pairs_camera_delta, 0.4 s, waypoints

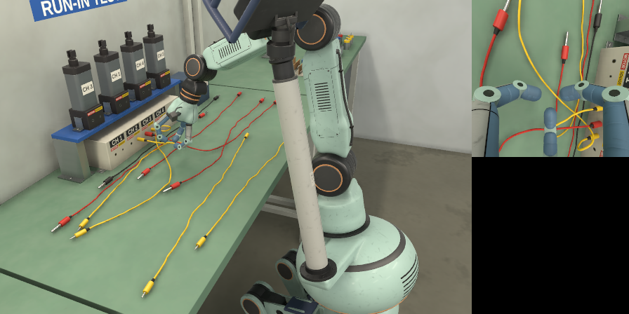R -198 -40 1235, -39 85 35, -67 -53 53, 28, tips 0 -22 133, 20 11 132, -19 11 132. Base. Camera 631, -3 -88 -48

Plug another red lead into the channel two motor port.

position x=+23 y=+40 z=-56 rotation rx=-0.7 ry=-23.1 rz=-13.1 thumb thumb_x=+0 thumb_y=+0 thumb_z=+0 index index_x=+0 index_y=+0 index_z=+0 middle middle_x=+0 middle_y=+0 middle_z=+0
